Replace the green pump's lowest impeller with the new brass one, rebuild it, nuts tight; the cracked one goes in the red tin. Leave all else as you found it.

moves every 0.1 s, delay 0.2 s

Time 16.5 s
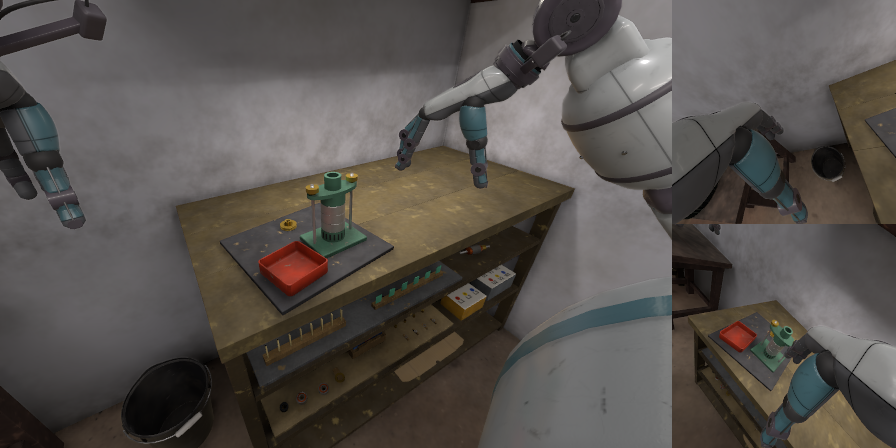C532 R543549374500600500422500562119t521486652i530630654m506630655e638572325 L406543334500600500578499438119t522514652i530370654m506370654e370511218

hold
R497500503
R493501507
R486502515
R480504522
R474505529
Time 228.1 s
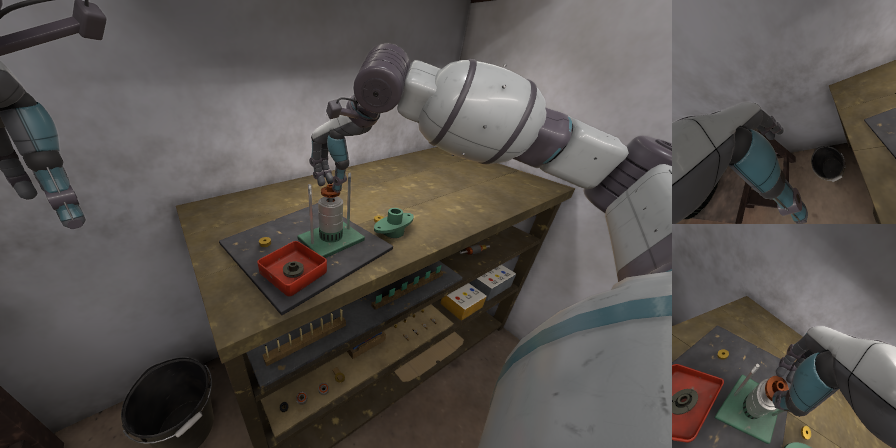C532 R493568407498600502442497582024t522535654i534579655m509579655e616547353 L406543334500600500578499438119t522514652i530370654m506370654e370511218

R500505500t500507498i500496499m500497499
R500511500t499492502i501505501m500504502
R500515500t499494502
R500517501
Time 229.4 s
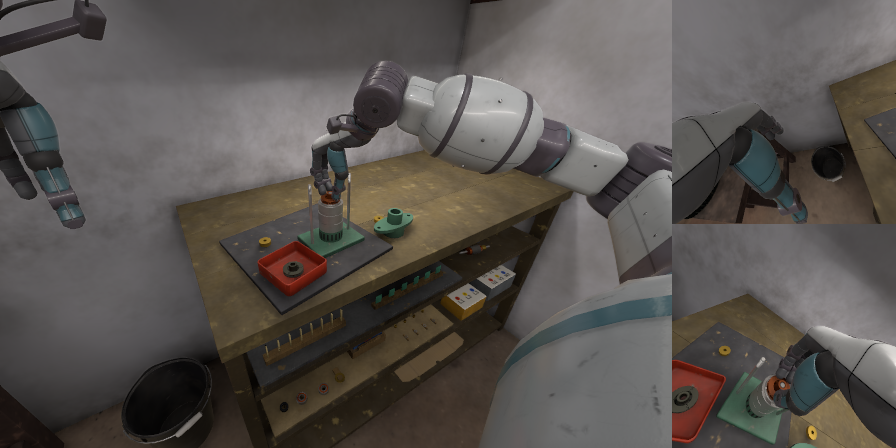C532 R493574407498600503442496581019t521538653i533576654m509577654e617549353 L406543334500600500578500438119t522514652i530370654m506370654e370511218

Rt500484500i501518501m500518501
R500504501t500482501i500519501m500518501
Rt500485500i500510500
R500499500t500493500i500503500m500503500
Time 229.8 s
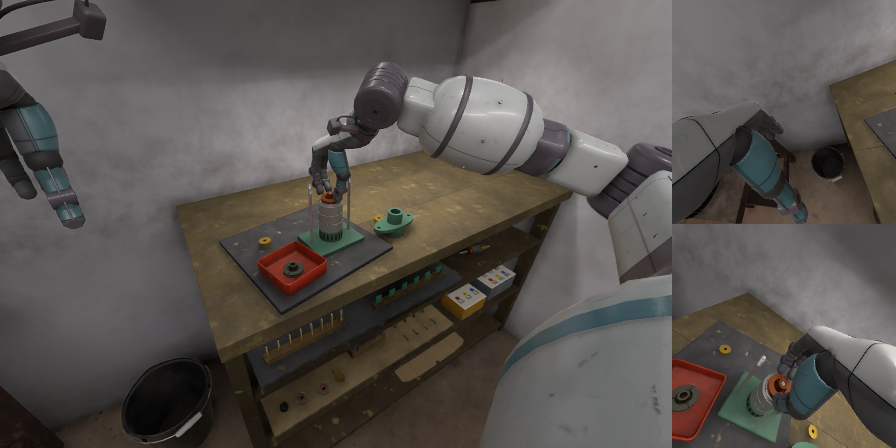C532 R493575406498600502442497582042t521528653i534590654m509590654e617549352 L406543334500600500578499438119t522514652i530370654m506370654e370511218

Rt500499500
R500497500
R500491500t500502500
R500482500
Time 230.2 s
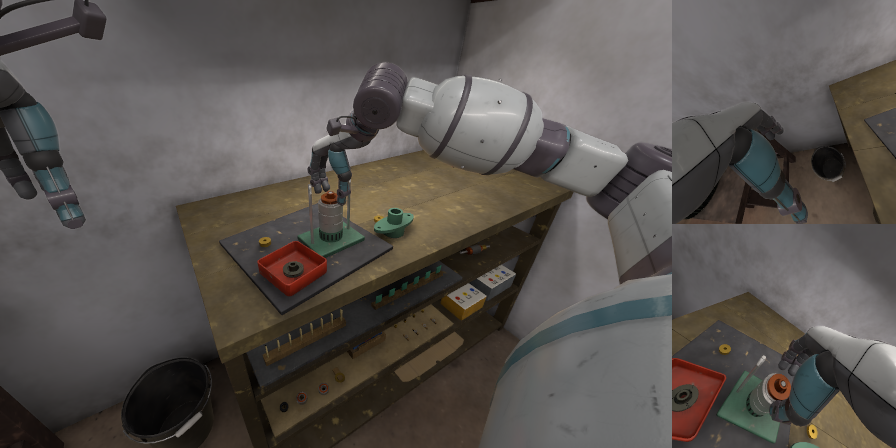C532 R493574407498600502442497582056t521519653i534595654m509596654e617549352 L406543334500600500578499438119t522514652i530370654m506370654e370511218

R504471501
R509465503
R518468506
R527476510
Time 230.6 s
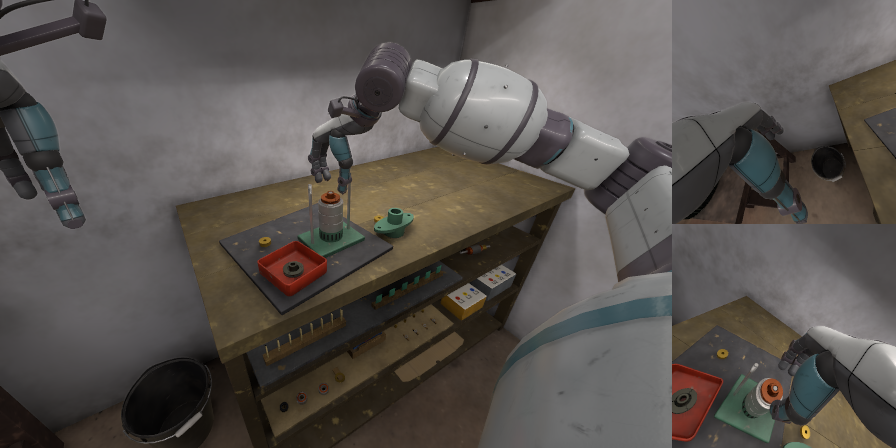C532 R494565407498600502442497582055t521520653i534595654m509596654e616548353 L406543334500600500578499438119t522514652i530370654m506370654e371511218

R537487513e514516488
R545495515500499500500
R549503515
R549508515500498499500
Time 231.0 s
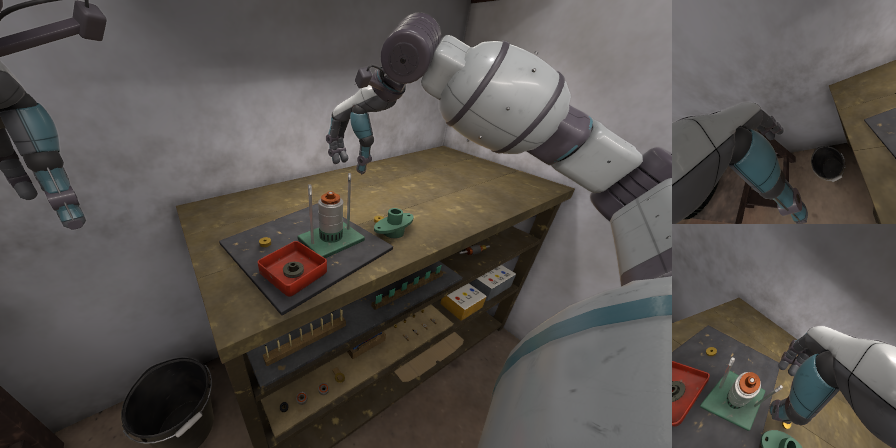C532 R509557412498600502442497581055t521520653i534595654m509596654e621554349 L406544334500600500578499438119t522514652i530370654m506370654e370511218

R546515516
R541524514500499499500e515527479
R533533511e514524479
R524540507e513523479
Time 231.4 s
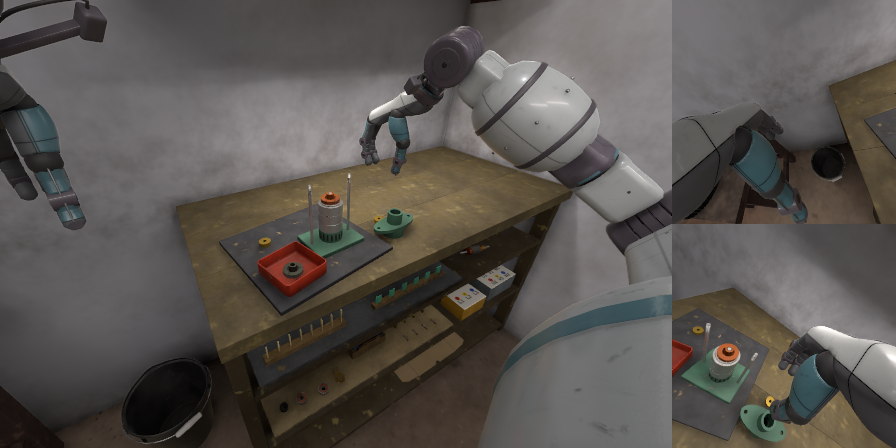C532 R529563418498600502440497580055t521520653i534595654m509596654e627567340 L406544334500600500578499438119t522514652i530370654m506370654e370511218

R513545504500500500500
R506547502
R502539501
R501528500
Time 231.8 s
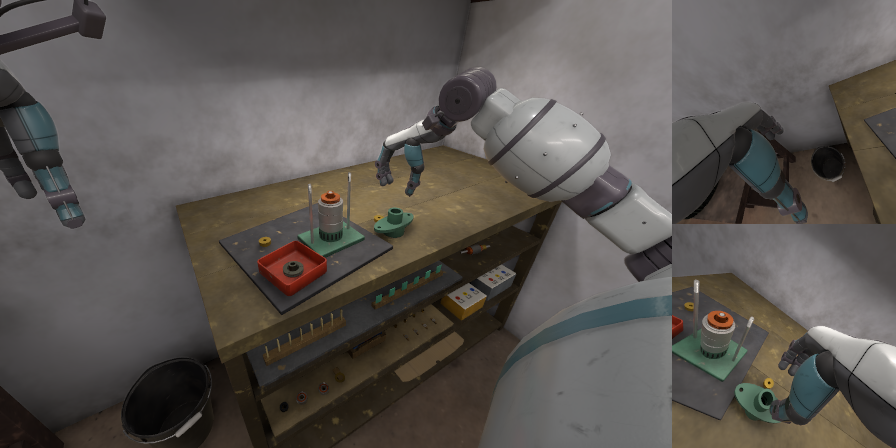C532 R536581420498600502440497580055t521520653i534595654m509596654e631576332 L406543334500600500578499438119t522514652i530370654m506370654e370510218

R500514499
hold
hold
hold
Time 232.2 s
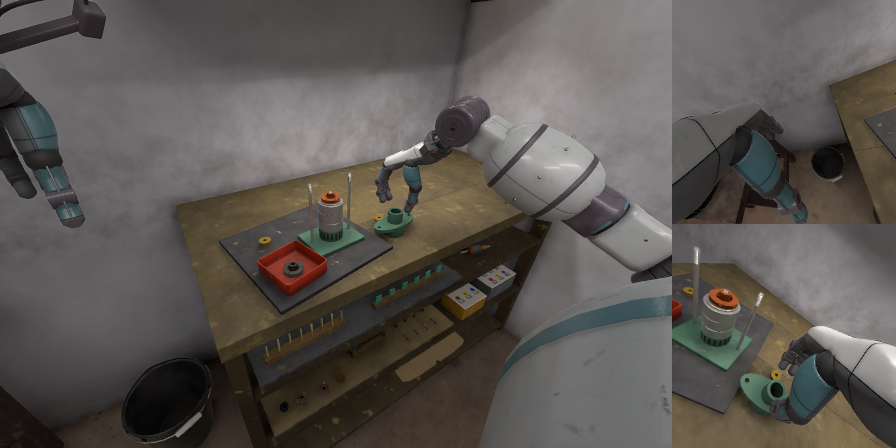C532 R536588420498600502440497580055t521520653i534595654m509596654e632578329 L406543334500600500578499438119t522514652i530370654m506370654e370510218

R500507501500503500500
R500514501500505500500
R501519501
R500519500
R500512500
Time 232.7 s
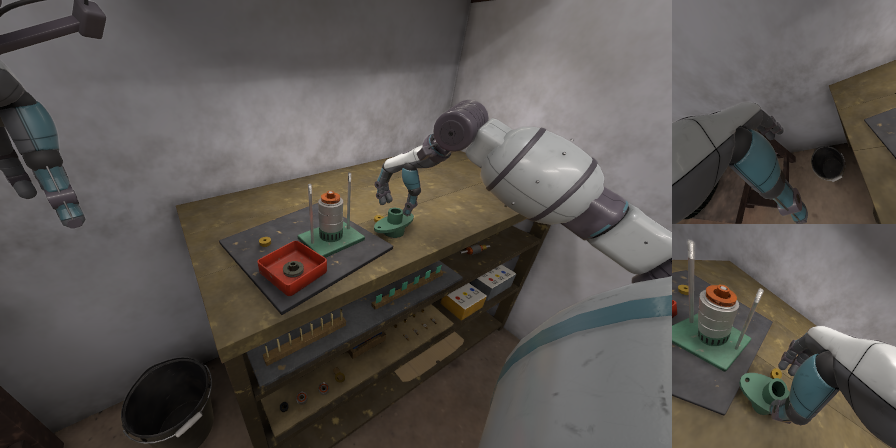C532 R536591420498600502443497582055t521520653i534595654m509596654e633579329 L406543334500600500578499438119t522514652i530370654m506370654e371510218

hold
R500500500
hold
Rt500501500i500499500m500498500
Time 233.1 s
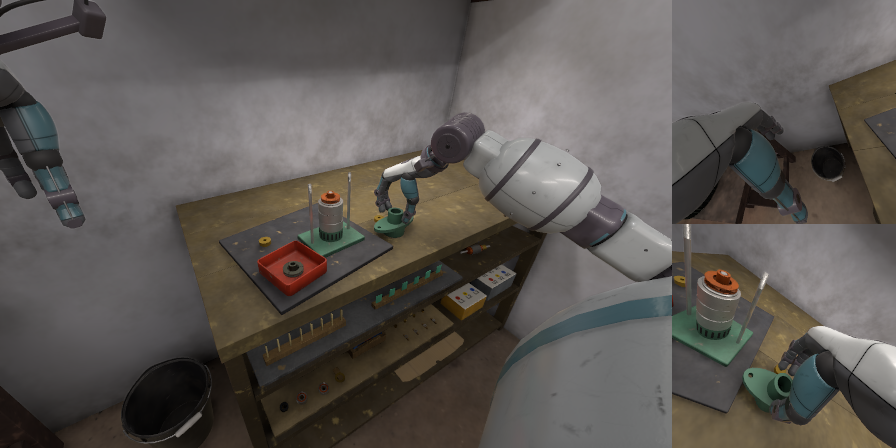C532 R536596420498600502443497582055t521520653i534595654m509596654e633581327 L406543334500600500578499438119t522514652i530370654m506370654e370510218

Rt500505500i500495500m500495500
hold
Ri500495500m500495500
Rt500503500i500496500m500495500
Rt500503500i500496500m500495500
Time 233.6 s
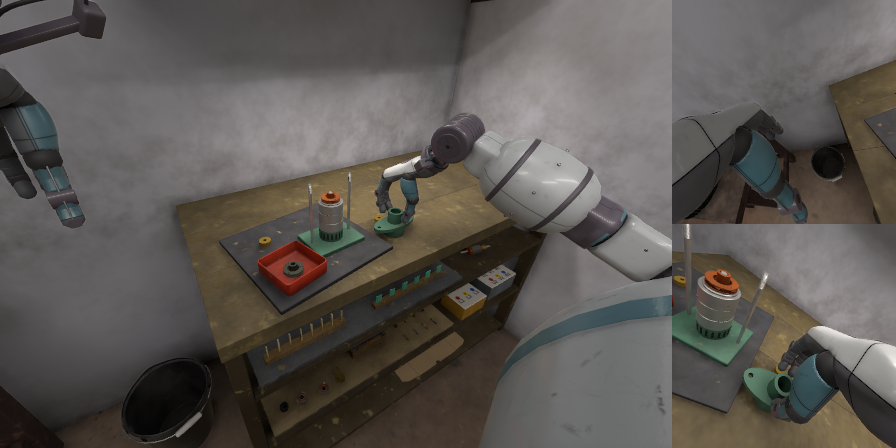C532 R536596420498600502443497582048t521524653i534592654m509592654e633581327 L406543334500600500578499438119t522514652i530370654m506370654e370510218

Rt500503500i500496500m500495500
Rt500499500i500496500m500495500
Ri500496500m500495500
Ri500496500m500495500
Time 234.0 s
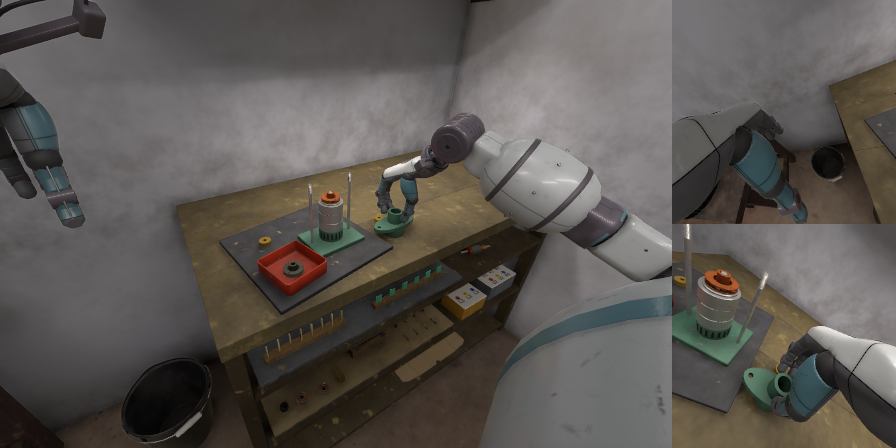C532 R536596420498600502443497582040t521526653i534587654m509586654e633581327 L406543334500600500578499438119t522514652i530370654m506370654e370510218

Ri500496500m500495500
Ri500496500m500498500
Ri500495500m500501500
Rt500502500i499500500m500499500
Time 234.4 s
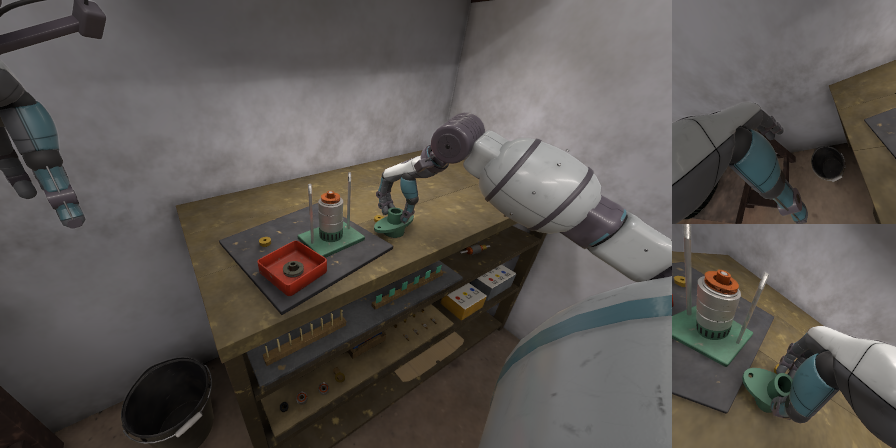C532 R536596420498600502443497582036t521525653i534582654m509581655e633581327 L406543334500600500578499438119t522514652i530370654m506370654e371510218

Rt501513498i499496499m500493498
Rt502523495i499492497m499489496
Rt502520496
Rt502522495i499490497m499490496
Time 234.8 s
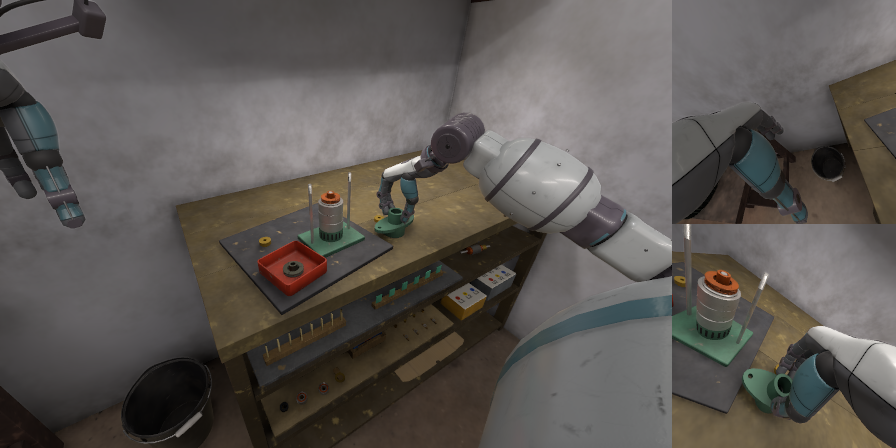C532 R536596420498600502443497582033t521526653i533580655m509579655e633581327 L406543334500600500578499438119t522514652i530370654m506370654e370510218

hold
Rt502524495i498488497m500489496
hold
R500498500
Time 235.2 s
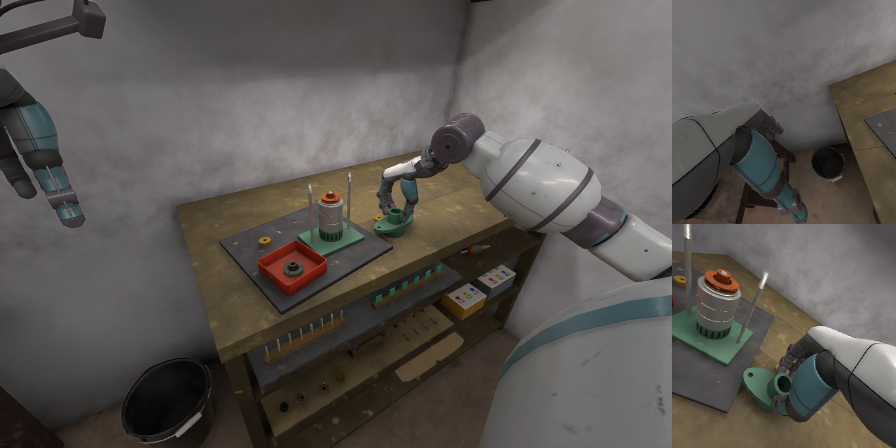C532 R536596420498600502443497582031t522528653i534580654m509578654e633581327 L406543334500600500578499438119t522514652i530370654m506370654e370510218

R500491500
R500481500e499492505
R499466500t502526493i498486496m499487495e497487510
R499453500t502529492i497484495m499486494e494484515
R500446500t502531491m499485494e492482518
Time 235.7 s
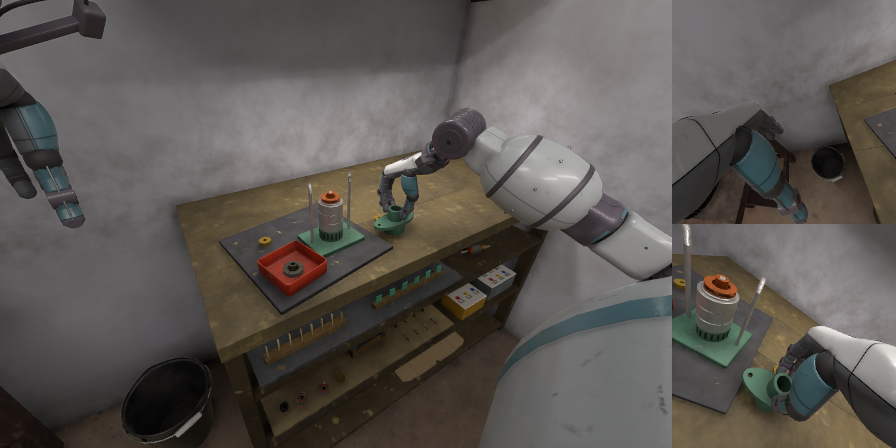C532 R536592420498600502443497582031t522528653i534580655m509578654e633578329 L406543334500600500578499438119t522514652i530370654m506370654e370510218

R499445500e491480519
R495446499i498483494m500486494e490477520
R489447497
R480452493
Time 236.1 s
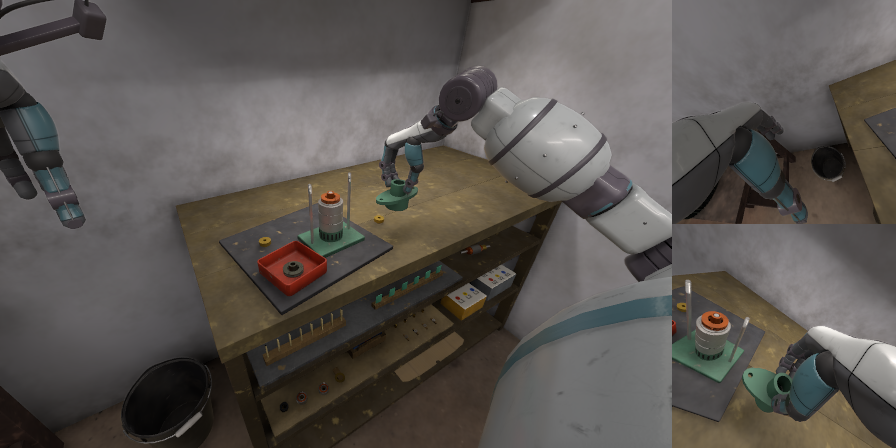C532 R536573420498600502443497582030t521529653i534580655m508577654e630573334 L406543334500600500578499438119t522514652i530370654m506370654e370511218

R471458491
R461468488
R454477487500499500500
R451485485
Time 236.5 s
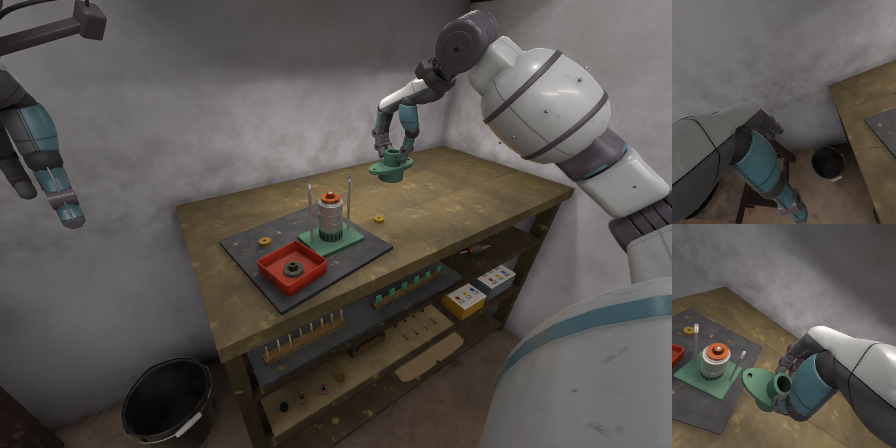C532 R528553418498600502443497582030t521528653i535579654m509577654e624562344 L406543334500600500578499438119t522514652i530370654m506370654e370511218

R451490484500498500500
R453495485
R458501487
R467511490
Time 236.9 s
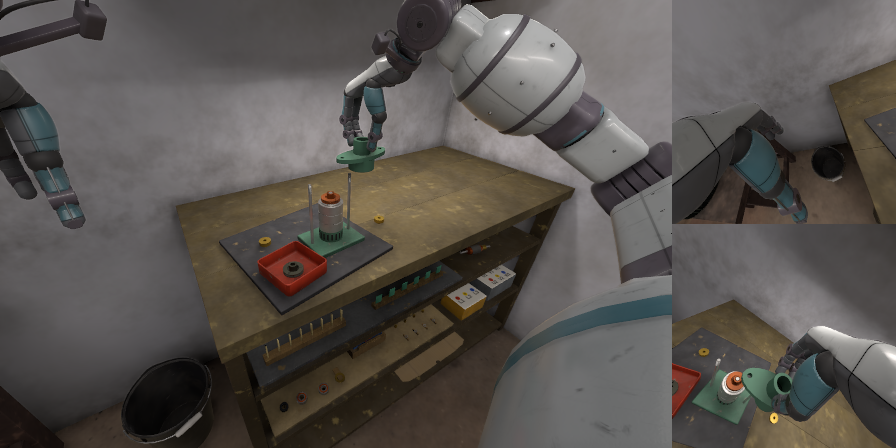C532 R508546412499600502442498581030t521528653i535579654m509577654e617548352 L406543334500600500578499438119t522514652i530370654m506370654e371511218

R478519493
R489524496500499501500
R496522498
R500513499
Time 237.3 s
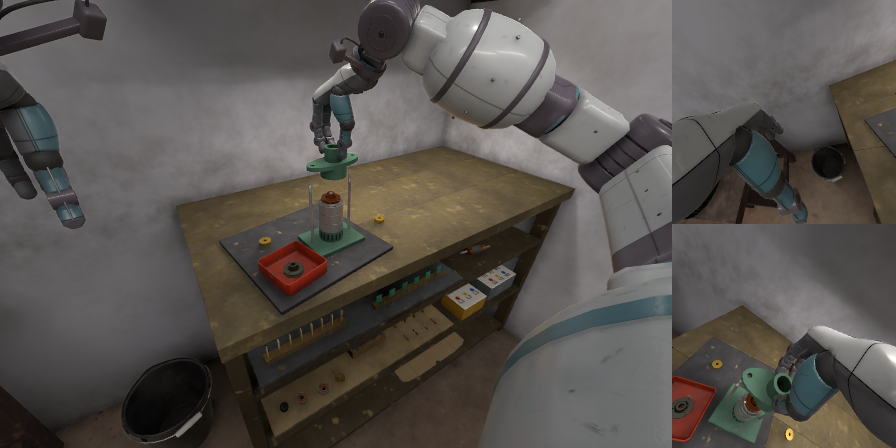C532 R494550408499600502442498581030t521528653i535579654m509577654e612540356 L406543334500600500578499438119t522514652i530370654m506370654e371511218

hold
R500499500
hold
hold
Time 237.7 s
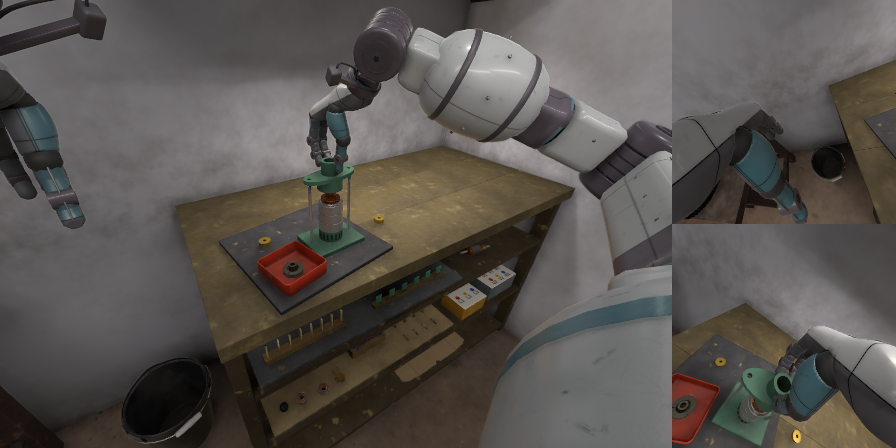C532 R493556407498600502441497581030t521528653i535579654m509577654e613542355 L406543334500600500578499438119t522514652i530370654m506370654e370511218

R501501500500501500500
R501503500500503500500
R500504500
R500504500
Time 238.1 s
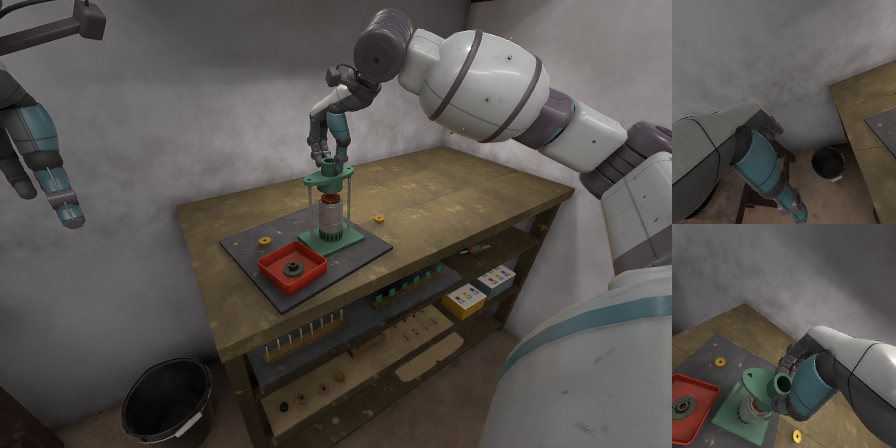C532 R493557407498600502442497581030t521528653i535579654m509577654e613543355 L406543334500600500578499438119t522514652i530370654m506370654e370511218

R500505500
R500506500
R500507500
R500506500
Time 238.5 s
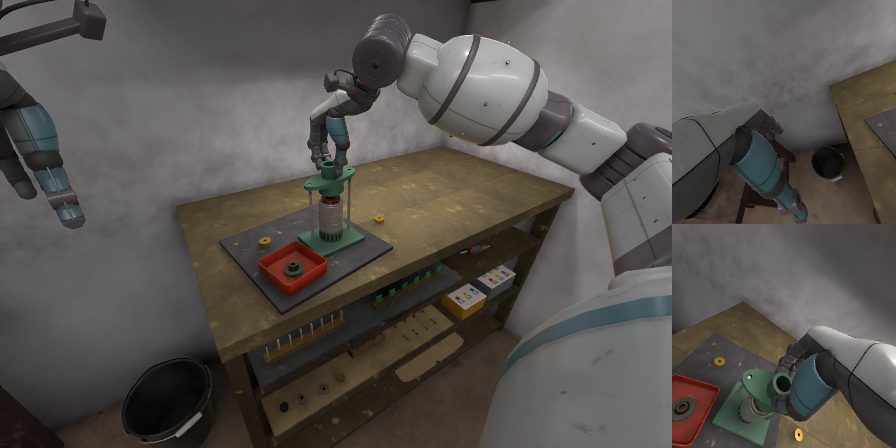C532 R493558407498600502443497582030t521528653i535579654m509577654e613543355 L406543334500600500578499438119t522514652i530370654m506370654e371511218

R500505500
R500504500
R500504500
R500504500
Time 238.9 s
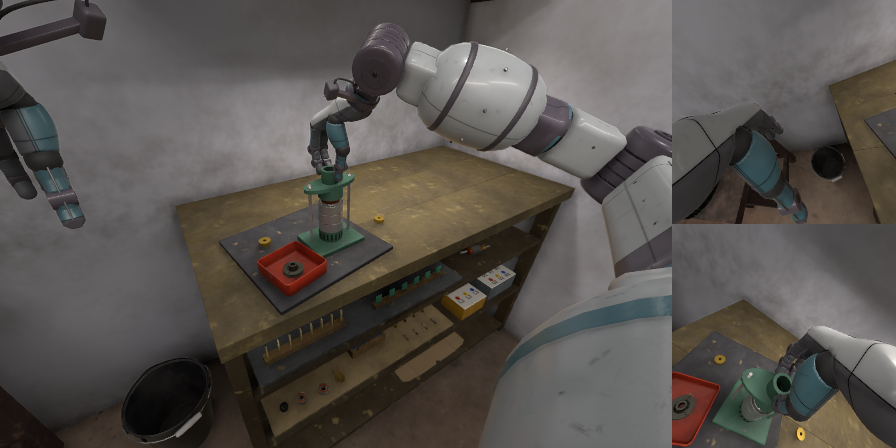C532 R493562407498600502443497582030t521528653i535579654m509577654e614544354 L406543334500600500578499438119t522514652i530370654m506370654e370511218

R500505500
R500505500t504531491i496483495m499488495
R500505499
R500504499
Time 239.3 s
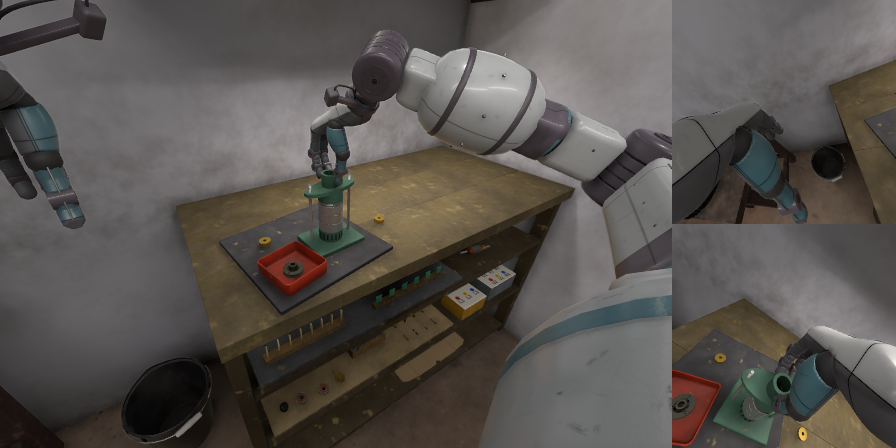C532 R493564407498600502443497582030t521528653i535579654m509577654e614545354 L406543334500600500578499438119t522514652i530370654m506370654e370511218

R500502500
hold
hold
R500499500
hold
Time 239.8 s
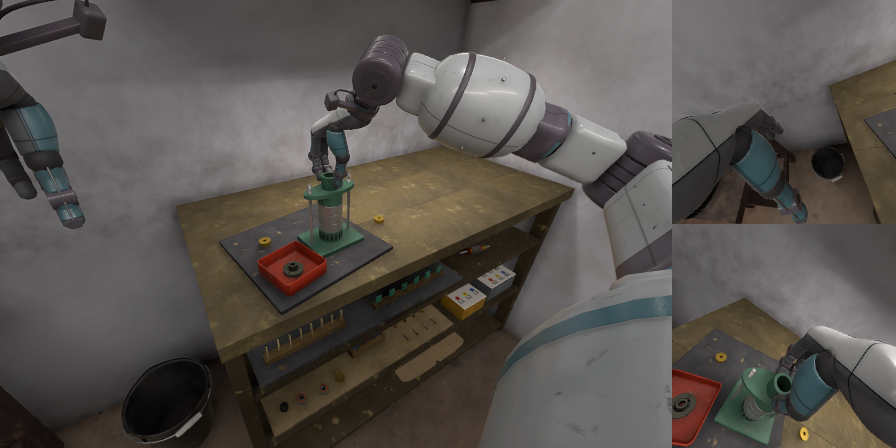C532 R493565407498600502443497582029t521529653i534580655m508577654e615546354 L406543334500600500578499438119t522514652i530370654m506370654e370511218

hold
R500500500
R500499500
hold
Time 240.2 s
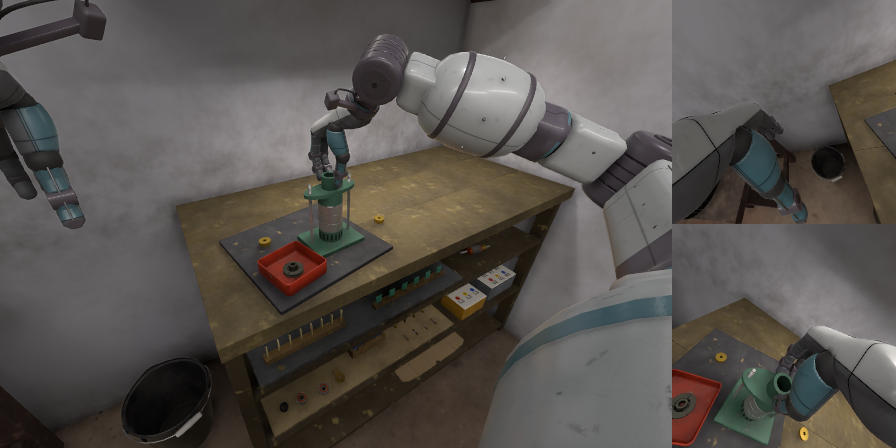C532 R493565407498600502443497582029t521529653i534580655m508577654e615545354 L406543334500600500578499438119t522514652i530370654m506370654e370511218

hold
hold
R500502500t503522495i498487496m500491497
R500503500t501506499i499496499m500497499
Rt500499500i500501500m500501500
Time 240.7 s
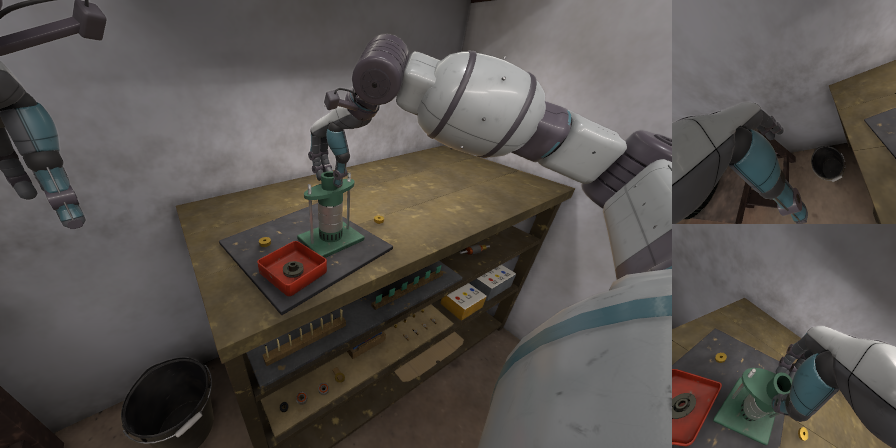C532 R493565407498600502443497582029t521529653i534580655m508577654e615545354 L406543334500600500578499438119t522514652i530370654m506370654e370511218

hold
Ri500501500m500501500
Rt500500499i500501500m500501500
Rt500498500i500503500m500504500
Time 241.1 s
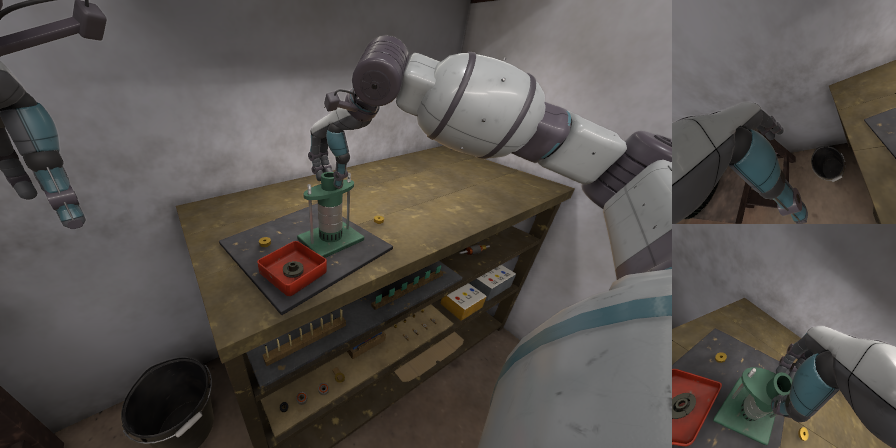C532 R493565407498600502443497582033t521526653i534582655m508578654e615546354 L406543334500600500578499438119t522514652i530370654m506370654e370511218

R500498500t500495500i500509500m500511500
R500490500t501491500i500511500m501514500
R500481501t501494500m501512500
R502475502t500498500
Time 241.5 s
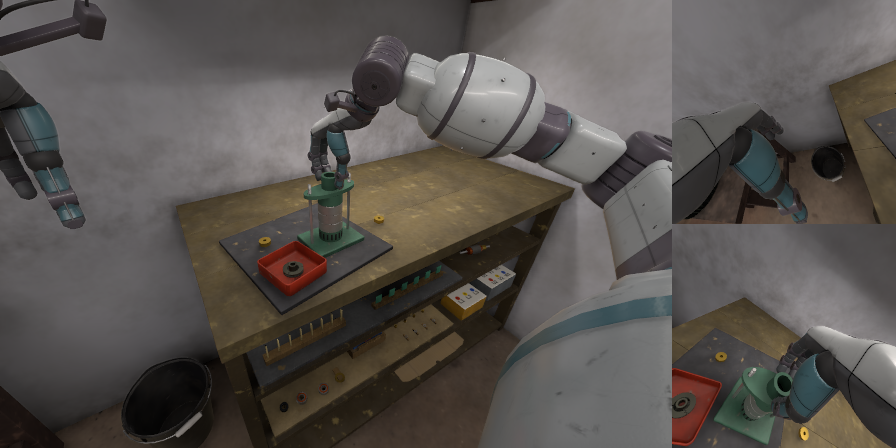C532 R493565407498600502443497582043t521523653i534587655m508585654e615546354 L406543334500600500578499438119t522514652i530370654m506370654e370511218

R505476503t500502500
R512488509t500503500
R520504516499500499500
R528519522
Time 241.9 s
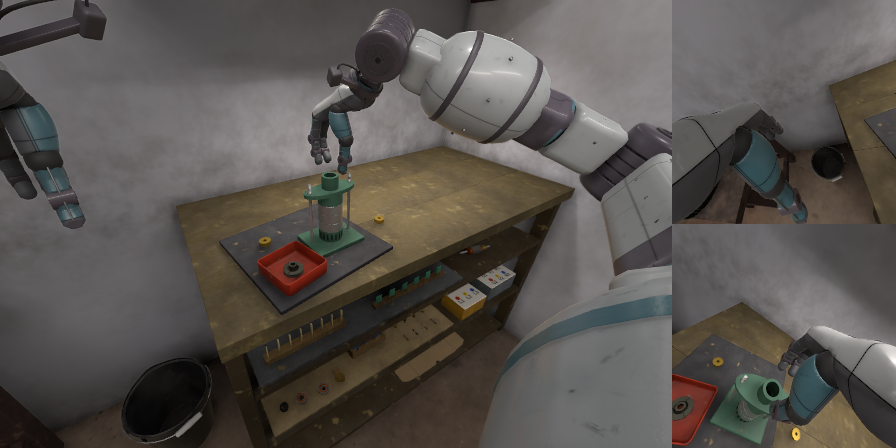C532 R494555408498600502443497582054t521520653i534594655m509594654e614543355 L406543334500600500578499438119t522514652i530370654m506370654e371511218

R532527525
R534531525
R534531526500499500500
R534532525499499499500e514520485
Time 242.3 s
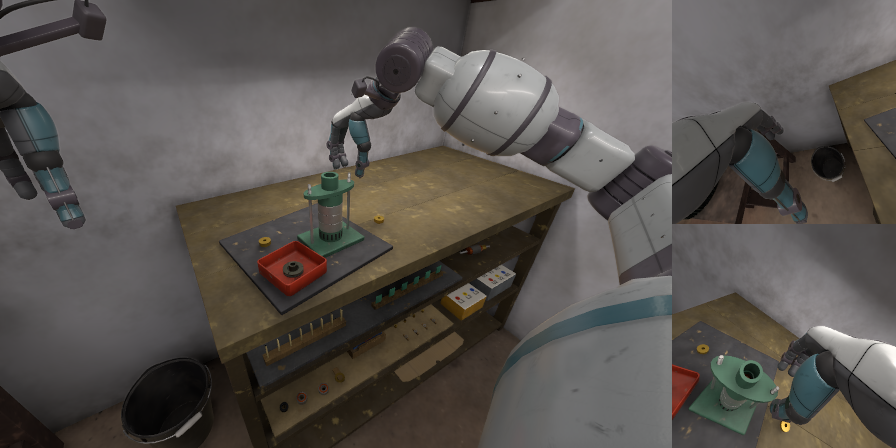C532 R506564417499600501443499582052t522521653i534594655m509594654e618551351 L406543334500600500578499438119t522514652i530370654m506370654e370511218

R532533524
R529538521
R525542519
R518546514
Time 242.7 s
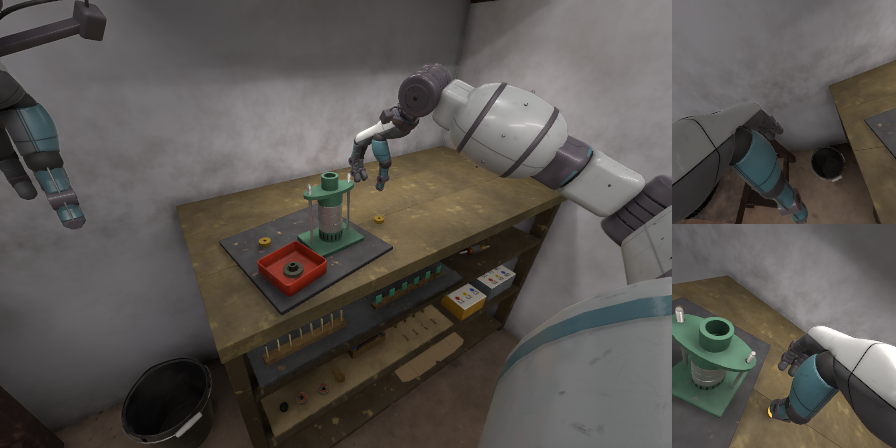C532 R521580429500600500442500582052t522521653i534594655m509594654e624562344 L406543334500600500578499438119t522514652i530370654m506370654e370511218

R512546509
R507538504e506507492
R503527502
R500513500
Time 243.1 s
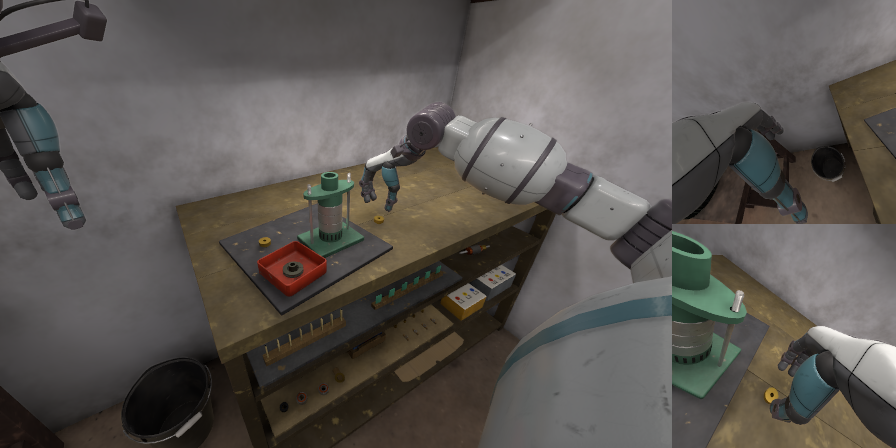C532 R527597433500600500442500582052t522522653i534594655m509594654e627567340 L406543334500600500578499438119t522514652i530370654m506370654e370511218

R500504500
hold
hold
hold
Rt500496501i499506501m500495498
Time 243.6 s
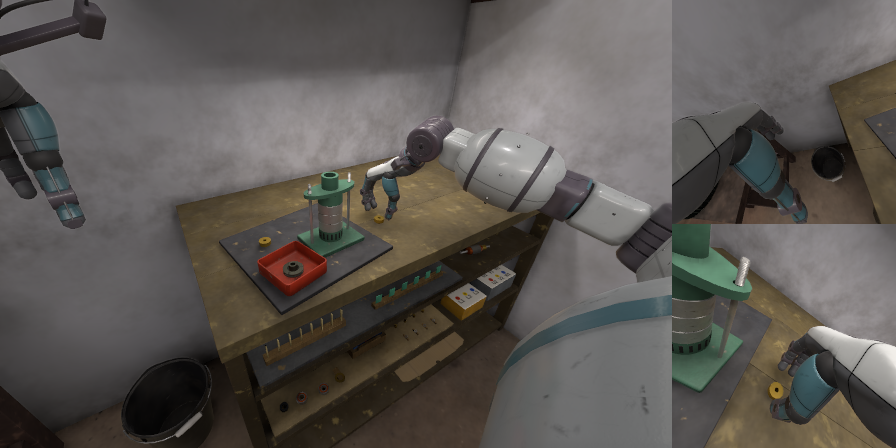C532 R528601433500600500442500582052t522522653i534594655m509594654e628568339 L406543334500600500578499438119t522514652i530370654m506370654e370511218

Rt500486502i495517502m498476485
Rt500474501i494528500m498466465
Rt500470498i491528497m500467447
Rt500478497i492519496m501482460
Ri494509497m501494478
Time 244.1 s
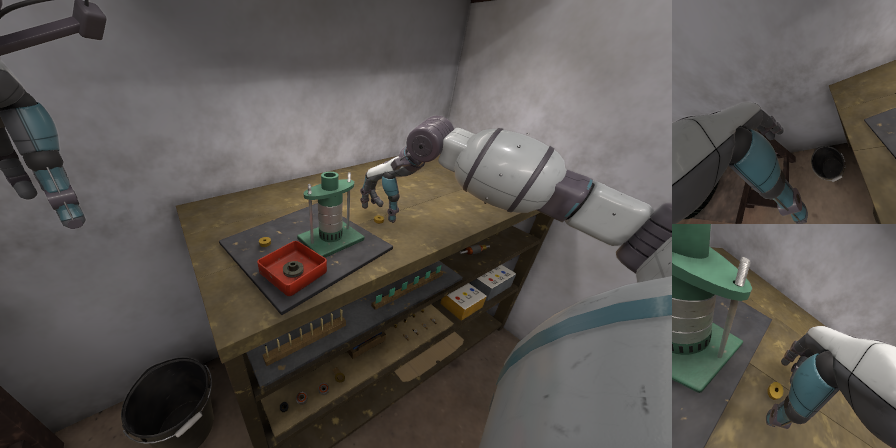C532 R528601433500600500442500582068t521503655i529616657m507565630e628568339 L406543334500600500578499438119t522514652i530370654m506370654e370511218

Rm501498492
Rm500500494
R500501500t500501501i499498501m500501495
R500503499t500505501i499495501
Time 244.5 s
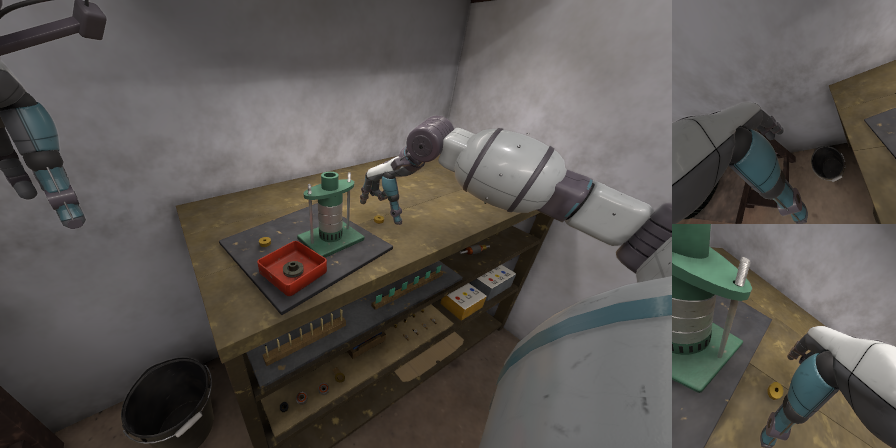C532 R528601433500600500442500582085t521486652i522630653m508553597e628568339 L406543334500600500578499438119t522514652i530370654m506370654e370511218

R500505499t500508502i499492502
R500506499t500511501i500490501
R500506499t500512501i500489501
R500506499i500489500
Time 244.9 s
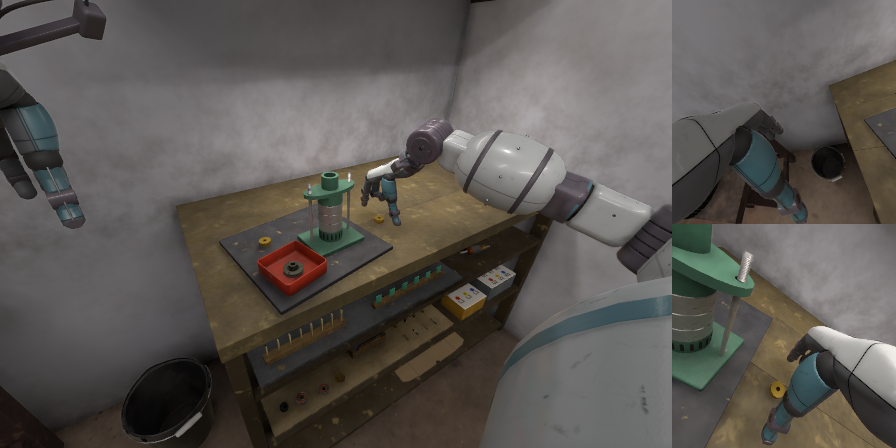C532 R528603433500600500442500582075t521493653i521621655m508555593e628568338 L406543334500600500578499438119t522514652i530370654m506370654e370511218

R500505499i500490500
R500506500t500502498i500490500
R500506500t500504499i500489500
R500506500t500508500i500489500
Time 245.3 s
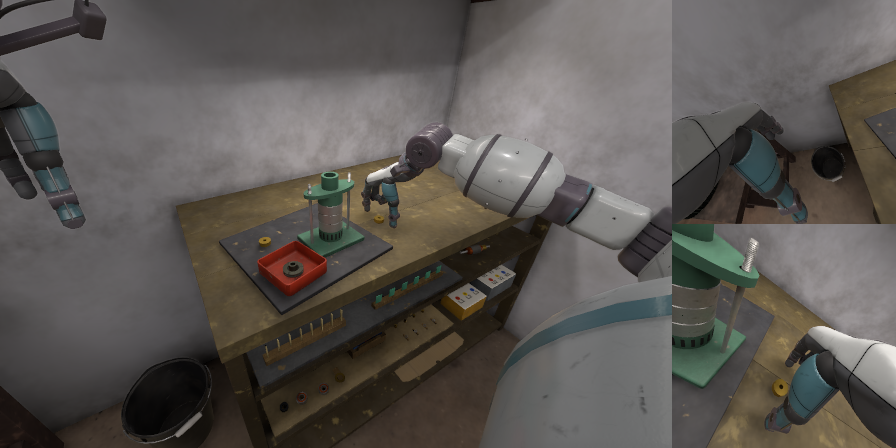C532 R528605433500600500442500582058t521503654i521607655m508555593e629569338 L406543334500600500578499438119t522514652i530370654m506370654e370511218

R500505500t500510500i500489500
R500504500t500511500i501490500
Rt500509500i500495500
Rt500509500i500495500
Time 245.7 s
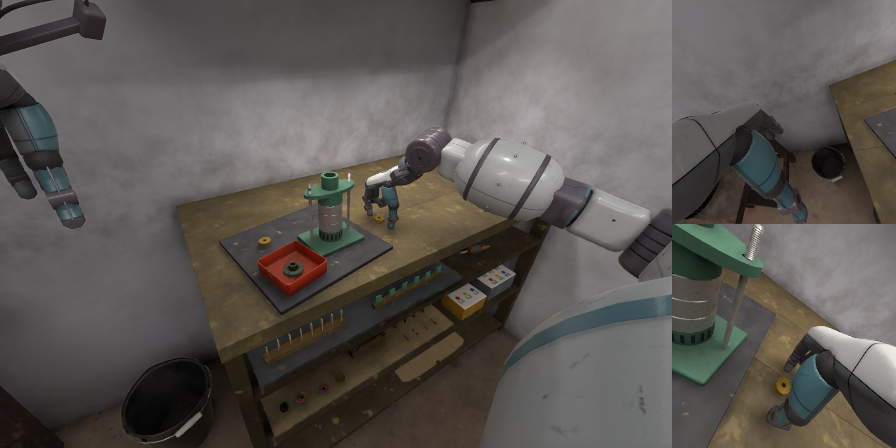C532 R528607433500600500442500582044t521511654i521596655m508555593e629569337 L406543334500600500578499438119t522514652i530370654m506370654e370511218

Rt500510500
Rt500504499i501492499
Rt502521496i504476494m500500497
Rt504537489i507461487m500499496
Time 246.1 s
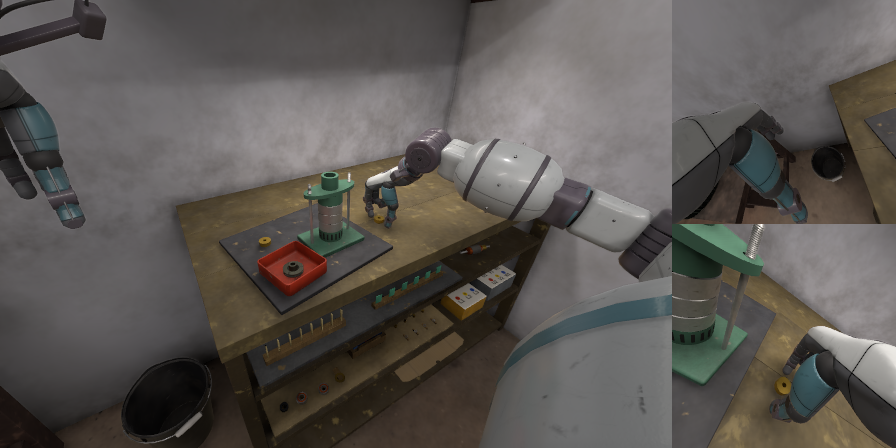C532 R528608433500600500442500582028t521523653i522590655m508554593e629570337 L406543334500600500578499438119t522514652i530370654m506370654e370511218

Rt504538488i506466487
R500500500t499493502i497516503m500500503
Rt500491502i496519503
Rt500490502i495520502
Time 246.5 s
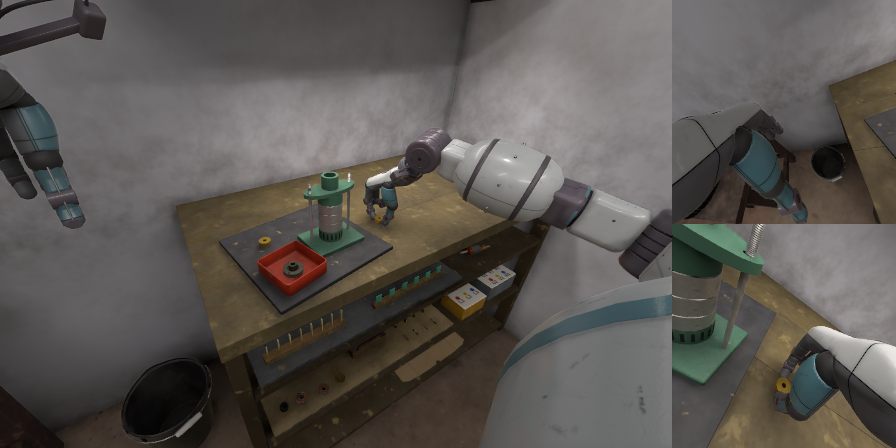C532 R528608433500600500442500582012t521533652i526577653m508554590e629570337 L406543334500600500578499438119t522514652i530370654m506370654e370511218

Rt500494501i496510501
Rt500503500i497504500
Rt500509500i500494500
Rt500508500i501489500
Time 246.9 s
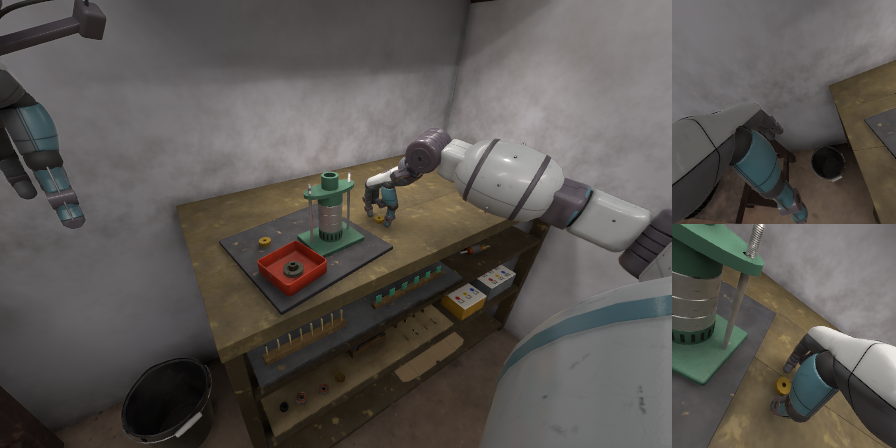C532 R528607433500600500442500582030t521525654i521595655m508554593e629570337 L406543334500600500578499438119t522514652i530370654m506370654e370511218

Rt500505500i502486500
Rt500504500i501491500
Rt500504500i501493500
Rt500501499i500497499
